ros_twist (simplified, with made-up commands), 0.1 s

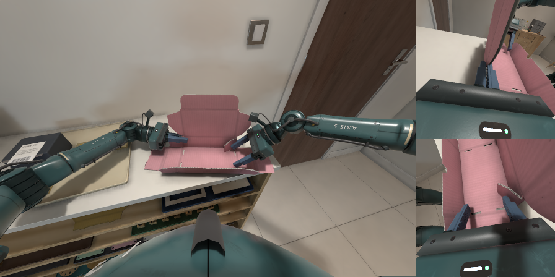R 453 -101 34, 2 70 -71, 100 -2 1, 73. L 523 92 46, -2 -99 -16, -100 2 2, 3. Base. Head 0 43. Camera 111 0 432, 73 0 -68, 0 -100 0

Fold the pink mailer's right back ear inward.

right_twist: {linear: {x: 0.034, y: 0.054, z: 0.007}, angular: {x: -0.01, y: 0.01, z: -0.03}}
right_gripper: {position: 0.080}
left_twist: {linear: {x: 0.000, y: 0.000, z: 0.000}, angular: {x: 0.00, y: 0.00, z: 0.00}}
left_gripper: {position: 0.000}
cmd_vel: {linear: {x: 0.000, y: 0.000}, angular: {z: 0.00}}
head: {pan: 0.00, tilt: 0.00}
